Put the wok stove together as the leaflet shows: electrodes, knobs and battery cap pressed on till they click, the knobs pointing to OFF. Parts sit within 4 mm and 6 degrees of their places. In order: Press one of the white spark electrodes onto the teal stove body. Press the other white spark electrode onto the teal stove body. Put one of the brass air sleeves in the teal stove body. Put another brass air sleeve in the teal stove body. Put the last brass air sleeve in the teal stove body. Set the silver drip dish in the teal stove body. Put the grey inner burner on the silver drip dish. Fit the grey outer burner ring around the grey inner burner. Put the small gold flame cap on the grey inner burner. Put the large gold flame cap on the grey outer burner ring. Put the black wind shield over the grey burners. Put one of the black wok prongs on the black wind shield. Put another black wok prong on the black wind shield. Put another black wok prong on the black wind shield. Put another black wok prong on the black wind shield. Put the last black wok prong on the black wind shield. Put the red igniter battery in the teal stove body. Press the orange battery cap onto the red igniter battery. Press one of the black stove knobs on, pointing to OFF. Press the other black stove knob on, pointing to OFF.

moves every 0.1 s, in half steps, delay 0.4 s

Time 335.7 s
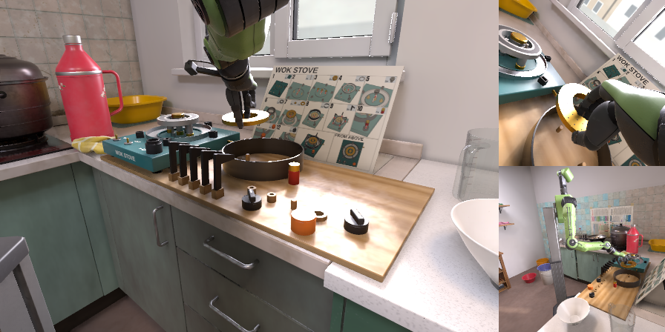C521 R490539438508598517519481596025t515528624i524568625m506569625r490543556e492484334

R416472563495488504500
R414480564491486505500
R412492562489484505500
R418510554488484503500
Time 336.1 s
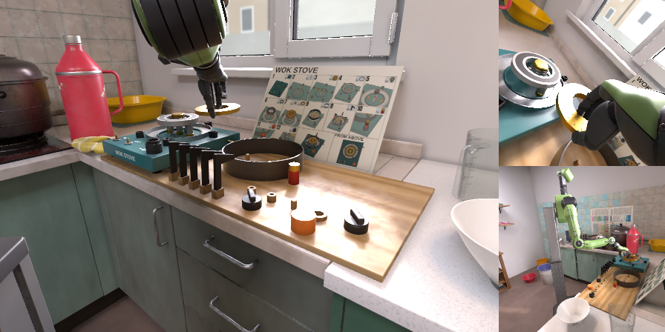C521 R471534452506599515510485598025t515528624i524568625m506569625r490543556e475489347

R427524544488486503500
R449524527492490502500
R470516513496494501500t505535484m499480491
R486508502
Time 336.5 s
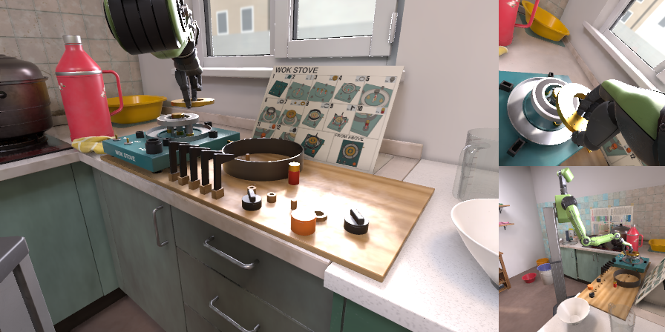C521 R452531465502600508500492600025t515528624i524568625m506569625r490543556e460487364

hold
hold
hold
hold
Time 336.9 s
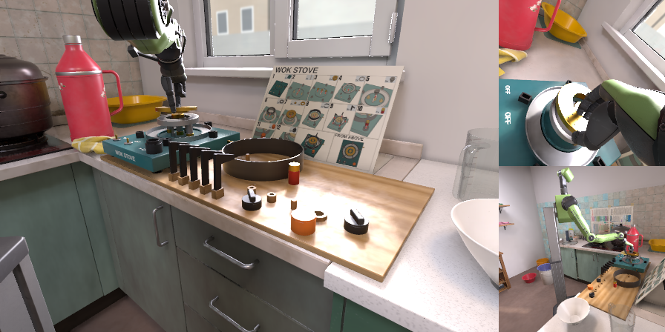C521 R440536472501600500492500600025t515528624i524568625m507569625r490543556e453482375

R502498499502500499500
R504500499
R506502498504500499500
R508504500506500498500
R506504498
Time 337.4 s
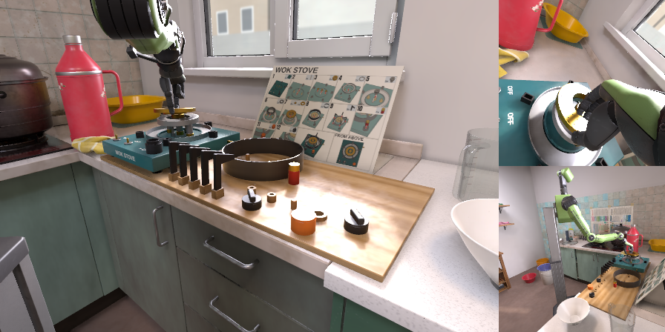C521 R440537472500600500492500600025t515528624i524568625m507569625r490543556e452482375

R502506499
R500508500502500499500
R500508500
R500506500506500500500
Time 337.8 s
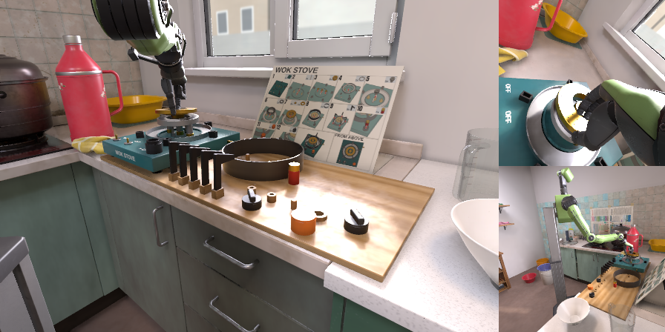C521 R441537472501600502492498600025t515528624i524568625m507569625r490543556e453482375

R500506500509500502500
R499508498511500501500
R499508498511498501500t506535485
R499506498508500500500
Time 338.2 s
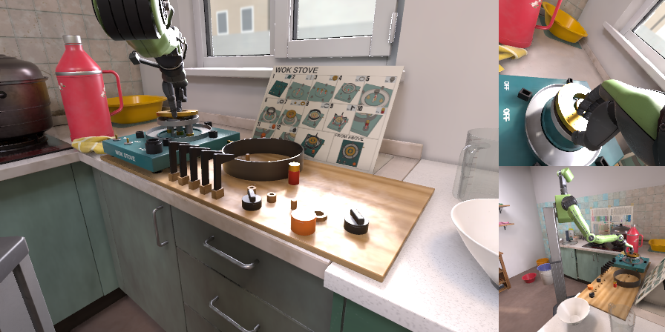C521 R441540472501600503491497600025t515528624i524568625m507569625r490543556e453482375

R499506496506500500500
R499504496506500500500
hold
hold
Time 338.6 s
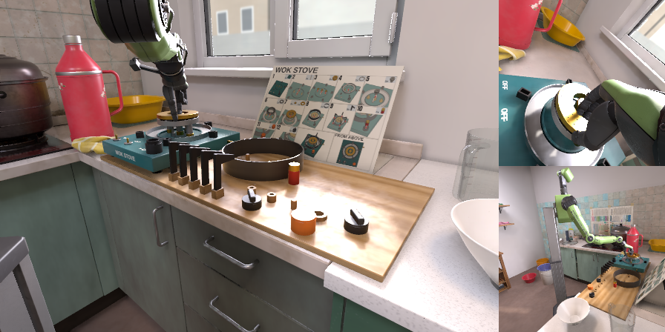C521 R441542472501600510491491599025t516528624i524568625m507569625r490543556e453484372

hold
R500500500500500500500t502519494i498490497m499490496
Rt500501500i500500501m500499500
R499498498t500499500i500501500m500501500
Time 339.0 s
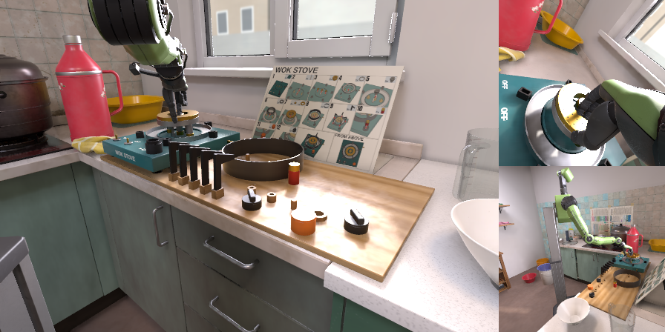C521 R441543472500599513491487599025t516528624i524568625m507568625r490543556e454484371

Rt500498500i501502500m500503500
Rt500497499i500503499m500503499
hold
R499494498t500498500m500502500
R499486498
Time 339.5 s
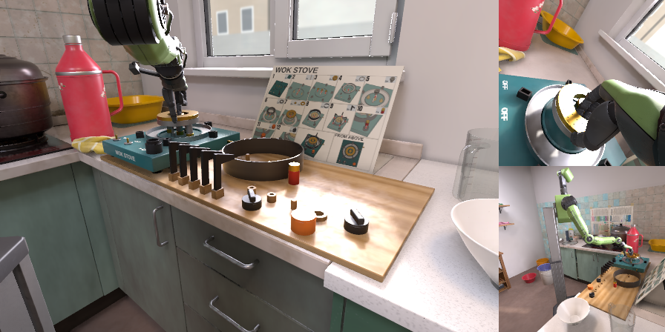C521 R441542472500599513491487599029t516526624i524570626m507570626r490543556e454484371

R500480500t500498500i500499500m500498500r500499502
R500478500t500499500i500498500r500498504
R500484500r500498506
Rt499500500m499500500r500499506
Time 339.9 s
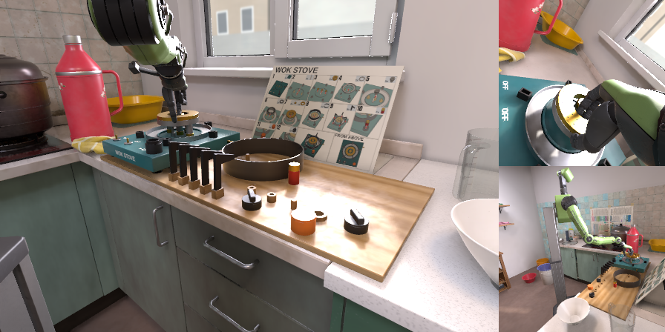C521 R441541472500599513491487599035t516523624i524573625m507573625r490543556e454485370

Rr500499505
Rr500500504
hold
Rt500497502i500505502m500502501r500500502
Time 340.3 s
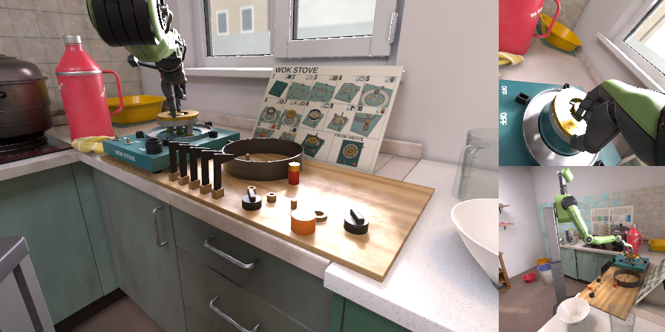C521 R441538472500599513491487599034t516522624i524571625m507571625r490541560e454485369

Rt500486503i499516503m500510502r500498513
Rt500475501i498523501m499523502r498512541
Rt500472498i497527497m498525501r497543553
Rt500479496i498519496m498524498r497561540
Rt500489497r500549514
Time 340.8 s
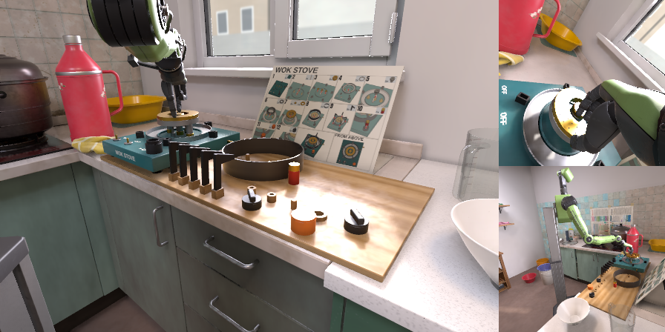C521 R441538472500599513491487599036t515521624i524572626m506572625r490540566e454485369

Rr501528500
Rr500512498
hold
hold
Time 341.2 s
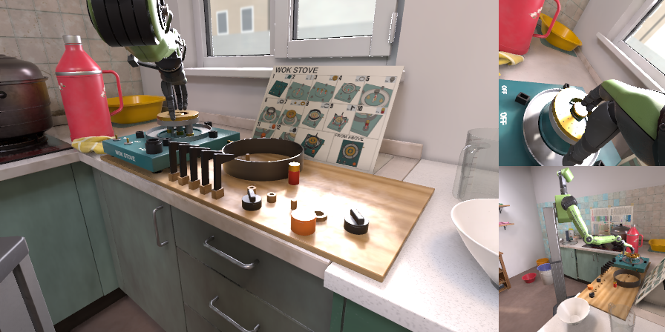C521 R441538472500599513491487599094t515492624i521603625m504599627r487578622e454485369

Rr500501500
hold
hold
hold
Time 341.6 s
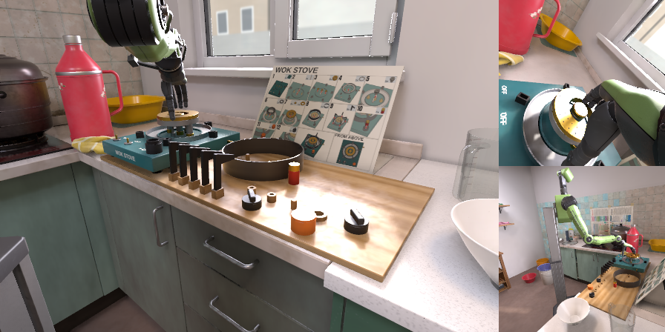C521 R441538472500599513491487599096t515488623i521606624m504606625r487606622e454485369

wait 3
R510494491502502499500t500514502i500487501m500492500r500492500
R520488482506502498500t500518502i500483501m500488500r500488500
R531486470508504498500t500516501i500486501m500488500r500489500
R539486462510504497500t500511500i500488500m500488500r500489500
R542492459510504497500t500512500i500487500m500488500r500489500
R542498459510506499500t500513500i500489500m500488500r500489500
R544504458510504499500t500511500i500488500m500488500r500489500
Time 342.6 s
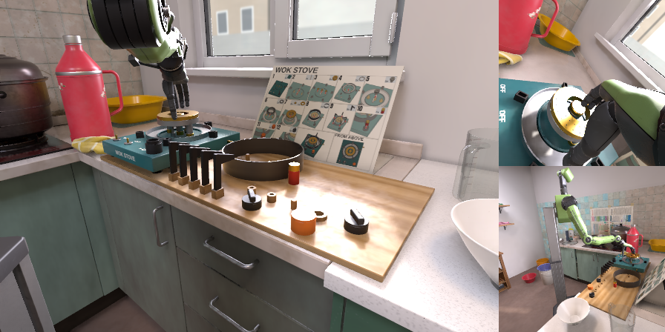C521 R443537470501599515492485599082t515499625i521594625m504599625r487599622e455486366

R544508458510504497500t500509500i500488500m500488500r500488500
R544510458508504498500t500509500i500488500m500488500r500488500
R542512459508502498500t500510500i500495500m500488500r500487500
R542514459508502498500t500502499i500497499m500499499r500490500
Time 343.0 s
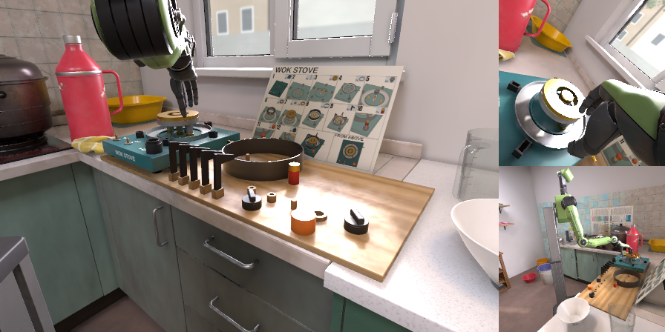C521 R452535462503597522495478597051t515515625i521578625m504584625r487585622e462489355

R543514461508502500500t501514496i500490498m500496499
R543512461508502500500t500503499i500498500m500499500
R545512460506500500500t501516496i500492498m500493499
R545512460506500500500t500496502i500504501m500498501
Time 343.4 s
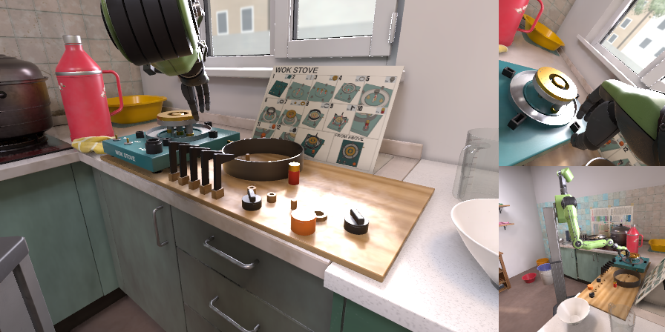C521 R461536454505596528497472596028t515525625i521566626m504571625r487572622e470490343

R545512460504500501500t500502500i500498500m500499500
R545512460504498501500t499492503i500505502m500500501
R545510460504498501500
R545510460504498501500i500503500
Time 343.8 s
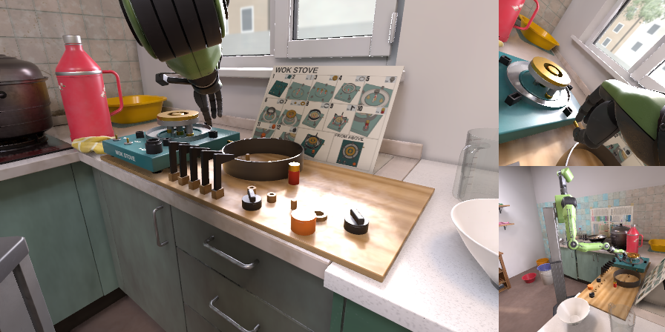C521 R471539444506594534498466594012t515535622i521560624m504565625r487564622e479488333

R545510462505496503500t500498500
R545510462503496503500
R545510462503496503500
R545512462503494503500
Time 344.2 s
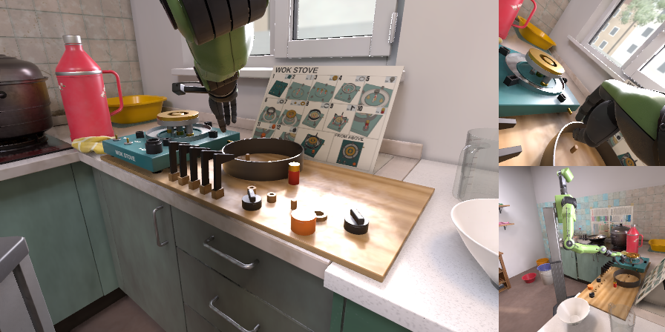C521 R481542435505593537497463593015t515532624i521562626m504564625r487564622e489484325

R545516462
R543520463501496502500
R542524465501496504500
R540528466
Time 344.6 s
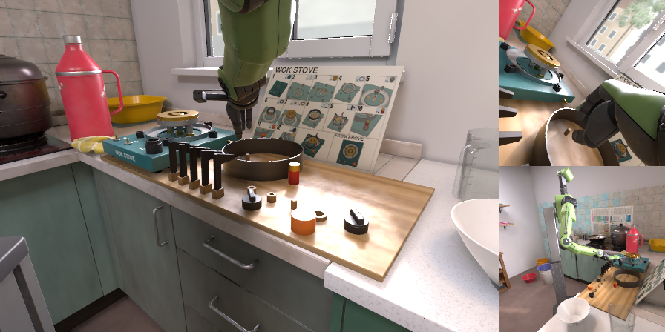C521 R491544427501592540495460591018t515530624i521563625m504563626r487564622e499478319

R534532467502498501500
R525528472
R517522481
R507512490
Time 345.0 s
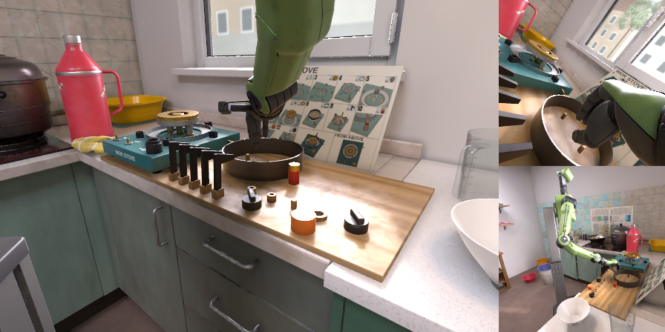C521 R501548418498591541493459591018t515530624i521563625m504563626r487564622e505473317

hold
hold
R497510503500504500500
R493522506500506500500
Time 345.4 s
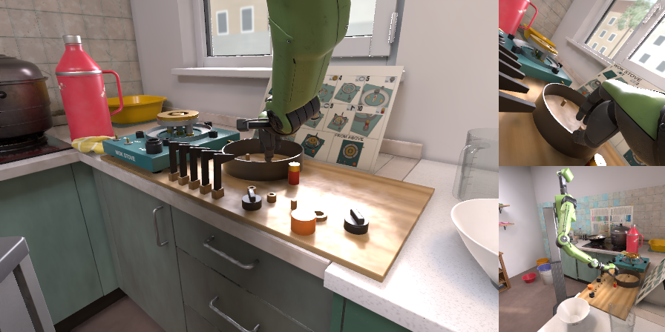C521 R507554412496591542493458590018t515530624i521563625m504563626r487564622e505473317

R493532506500506500500
R496540501500508500500t500505500i500497500m500495500r500495500
R498536501500506500500i500496500r500494500
R498526501t500505500m500494500r500494500
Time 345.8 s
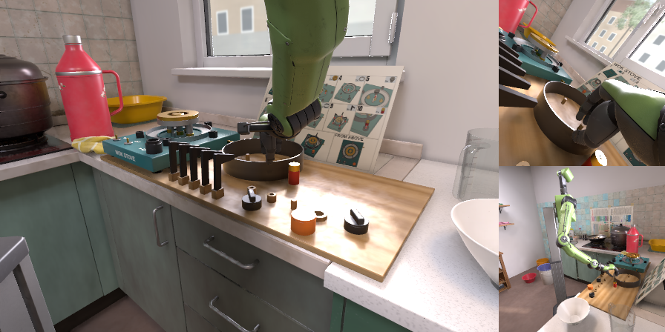C521 R507555412497591542493458590018t515530624i521563625m504563626r487564622e504474317

Rt500505500i500496500m500494500r500499499
R499504498t500505500i500496500m500494500r500500499
Rt500505500i500496500m500494499
Rt500505500i500496500m500499499
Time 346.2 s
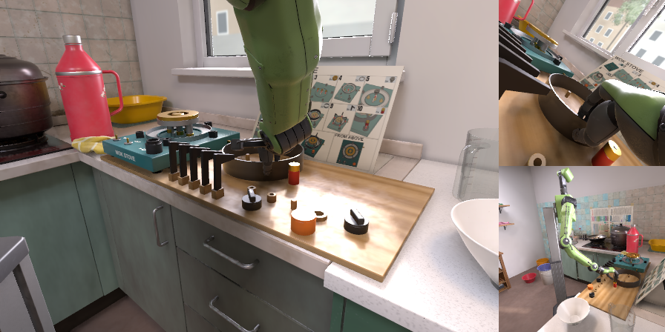C521 R506562413498591542498458591014t515532624i521561625m504561626r487562622e498479321

Rt500500499i500495500
Rt501507498i500498499m500496498r500498499
Rt502516494i499492496m500492497r500497499
Rt503525490i499488494m501491496r501497499
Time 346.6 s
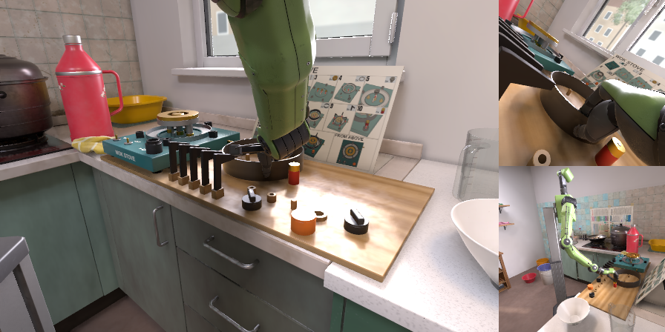C521 R506564413499590543498457590002t515538625i521556625m504555627r487561622e497479322

Rt503525489i499487495m501490496r501496499
R502496501502500501500i499488495m501490495
R504490501504498501500
R507480502504496501500
R507472504504496501500r500496498
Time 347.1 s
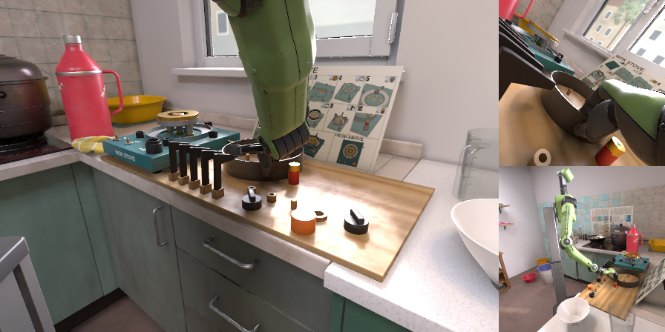C521 R506564413499591542498458591000t515541624i521554625m504555626r487561622e497479321

R509464504502494501500
R507460502502494501500
R505466503502494501500
R501474504i499486494m500491496r500499500
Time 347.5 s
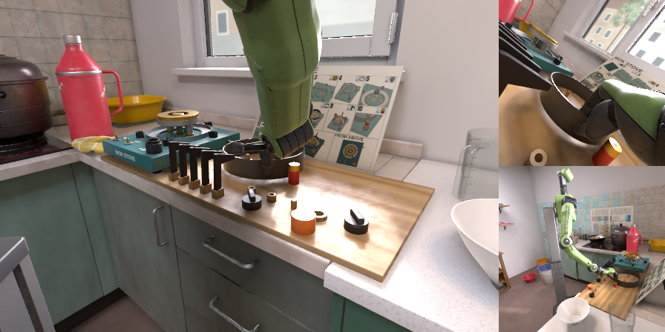C521 R507562412498590544497456590000t515541624i521554625m504554626r488560622e499478320

hold
R499496504504498499500
Rr500497499
hold
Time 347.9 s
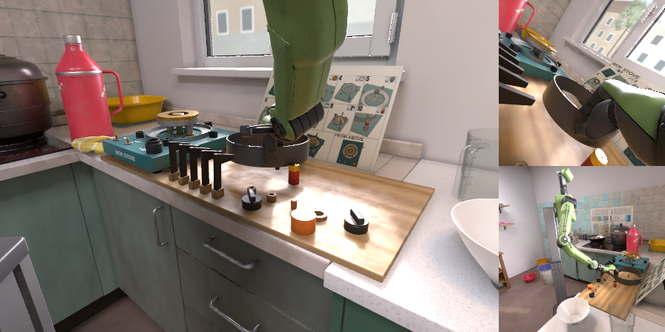C521 R508555412495590544494456590000t515541624i521555625m504554626r488559621e505473317

hold
hold
hold
R499502504504502501500
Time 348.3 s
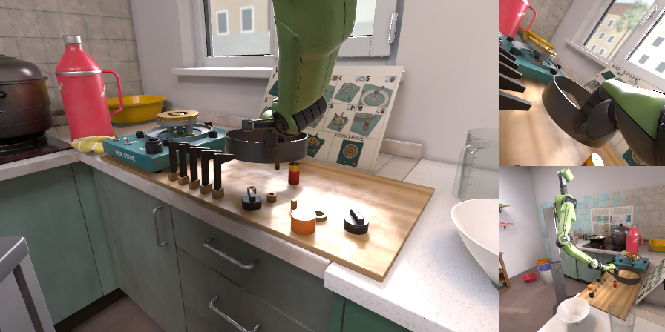C521 R508553413495590544492456589000t515541624i520555625m504554626r487559621e506472317

hold
hold
hold
R499490502504498499500
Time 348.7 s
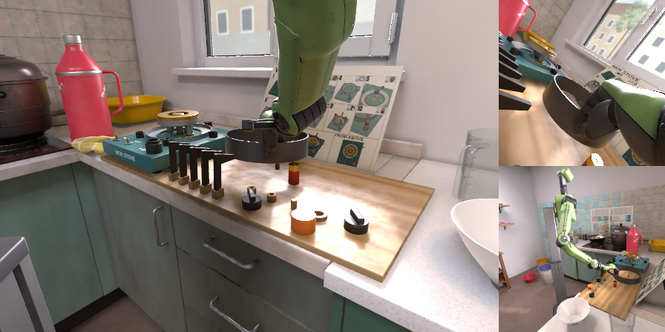C521 R508553413495590544492456589000t515541624i520555625m504553626r487559621e506472317

R500478500506492498500t501524489
R516460498510486499500
R537448498512482499500
R562446497512482499500
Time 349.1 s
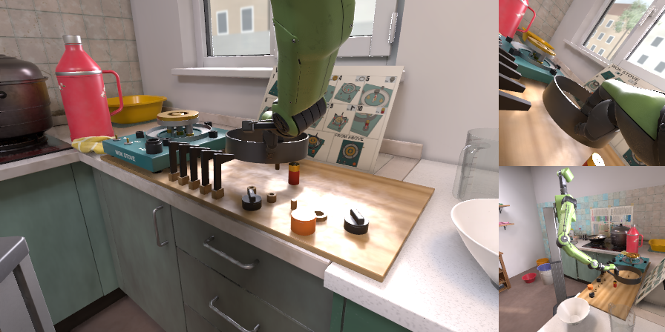C521 R508553413494589544493455589000t515541624i520555625m504553626r487559621e506472317

R580450496510484499500
R588452494508484500500
R587456492506486500500
R582460489506490498500
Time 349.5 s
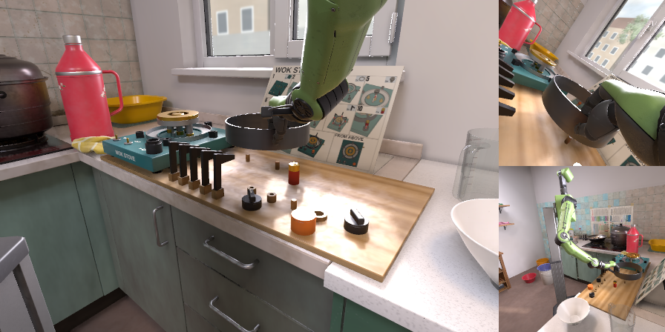C521 R511545413490587548484451586000t515541624i520555625m504553626r487559621e513466317

R570462489506492498500
R548472493506496498500
R528482496504498499500
R512490499
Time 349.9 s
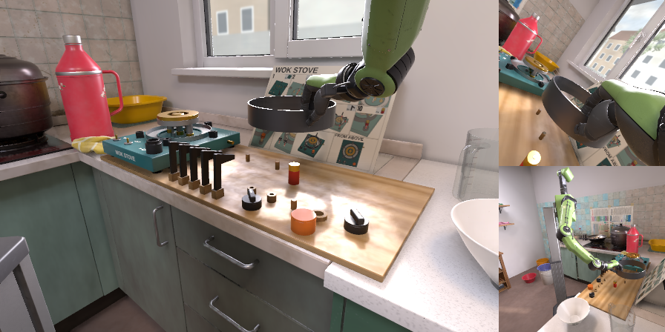C521 R532533411485585551473447580000t515541624i520555625m504553626r487559621e523456322

hold
R500500500
hold
hold
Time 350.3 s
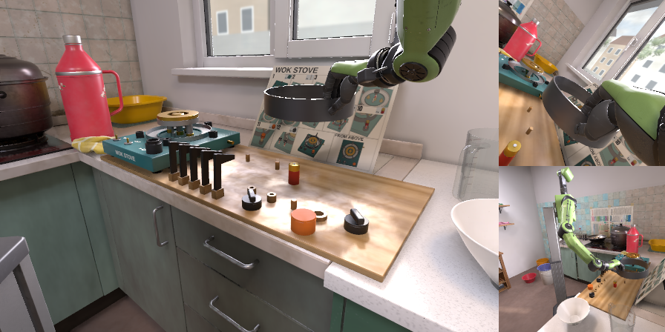C521 R542528409484584552470446579000t515541624i520555625m504553626r487559621e527451326

hold
hold
R499500498
hold
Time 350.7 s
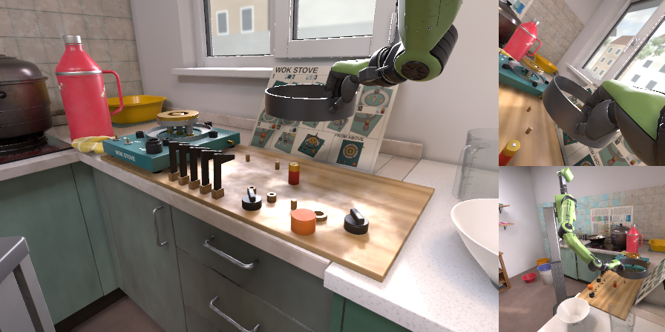C521 R542528409484584551470446579000t515541624i520555625m504553626r487559621e527451326

Rt500524489
hold
R498498501
B500500503
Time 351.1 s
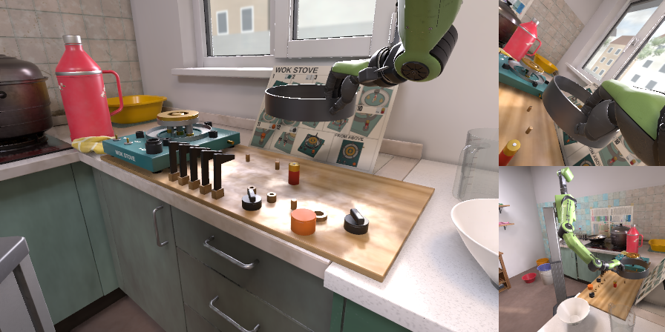C521 R542528409484584552470446579000t515541624i520555625m504553626r487559621e527451326

R500498500502500501500 B500500512
B500500525
R497498503 B500500538
B500500550
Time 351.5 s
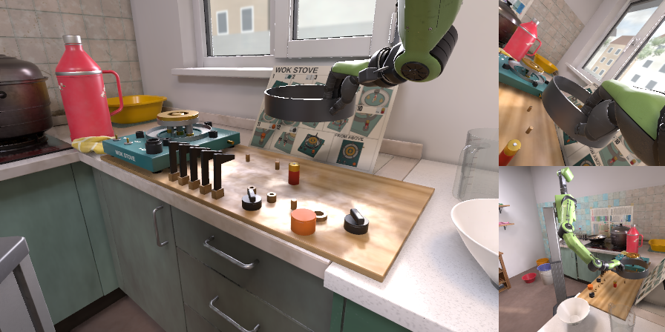C521 R542528409484584551470446579000t515541624i520555625m504553626r487559621e527451326

R497498503 B500500559
R497498503502498499500 B500500566
B500500571
B500500574
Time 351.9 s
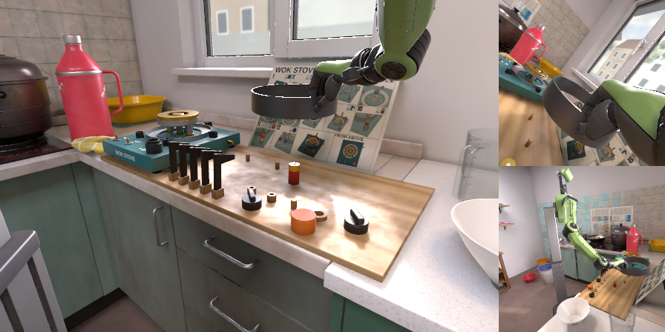C521 R535528417480584550465446576000t515541624i520555625m504553626r487559621e525451334

B500500575
B500500573
B500500569
B500500561
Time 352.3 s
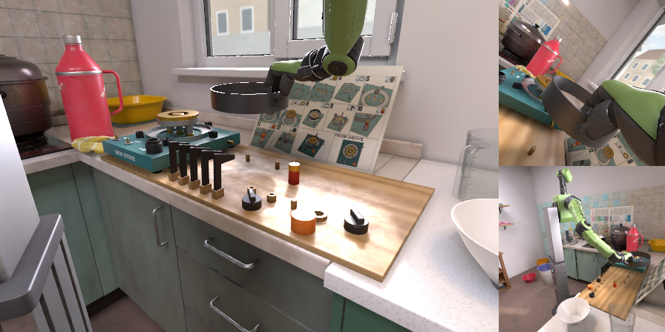C521 R508528442470584545448446566000t515541624i520555625m504553626r487559621e520451355

B500500552
B500500542
R502500499 B500500531
R504500499 B500500517
